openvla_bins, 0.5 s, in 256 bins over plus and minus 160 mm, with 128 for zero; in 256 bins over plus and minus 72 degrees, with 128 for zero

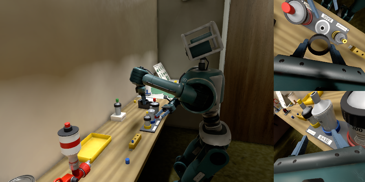R 175 187 1292, -75 55 -38, -42 6 91, 71. L 56 74 1264, 20 92 34, -9 37 -93, 63. Base. Camera 606, -5 -96 -28

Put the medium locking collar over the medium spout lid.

112 124 131 145 146 160 164 158 160 135 118 83 107 138 128 128 128
